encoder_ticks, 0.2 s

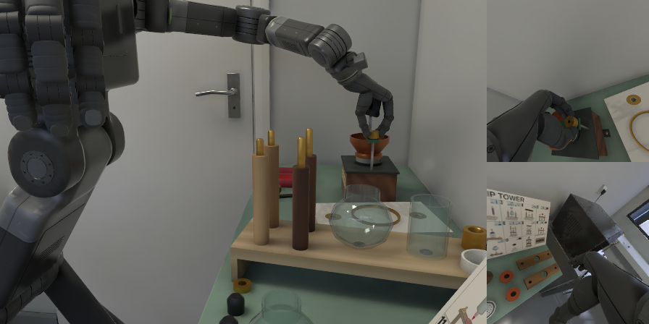R joints 116 102 -96 132 -119 105 -100, 288 -500 349, 0 0 -100, 50 -86 0, 96, tips 15 -12 123, 21 106 124, 4 106 125, -13 107 122, -28 104 102. L joints 83 37 -97 88 45 -73 83, 587 218 185, 1 6 -100, -93 -38 -3, 16, tips 16 -31 124, 24 -62 125, 6 -61 125, -9 -40 60, -21 -39 55. Torso joints 372. Base. Camera 440 -759 377, -15 95 -26, 99 15 -3
3368,3213,953,3545,689,3239,907,96,15,-12,123,21,106,124,4,106,125,-13,107,122,-28,104,102,2994,2467,947,3047,2558,1213,2993,16,16,-31,124,24,-62,125,6,-61,125,-9,-40,60,-21,-39,55,372,0,0,2048

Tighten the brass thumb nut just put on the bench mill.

3366,3215,949,3545,686,3234,907,96,15,-12,123,21,106,124,4,106,125,-13,107,122,-28,104,102,3009,2550,919,3068,2640,1467,2672,1,17,-53,116,22,-50,121,5,-50,120,-10,-41,58,-21,-40,53,374,0,0,2048
